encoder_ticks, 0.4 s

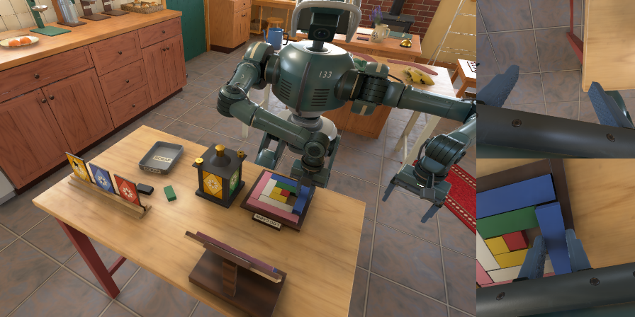R joints 89 -6 -100 83 -90 79 90, 380 121 852, 1 1 -100, 0 100 1, 28. L joints 114 82 -111 113 -86 91 12, 378 400 940, 0 0 -100, -30 -95 0, 96. Torso joints 346. Base. Camera 1029 168 1510, -69 -32 -64, -44 90 3
3062,1978,909,2995,1023,2949,3069,28,3346,2984,785,3332,1070,3085,2189,96,346,0,0,2048

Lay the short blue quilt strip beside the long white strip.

3050,1980,898,2993,1013,2938,3068,0,3346,2984,785,3332,1070,3085,2189,96,346,0,0,2048
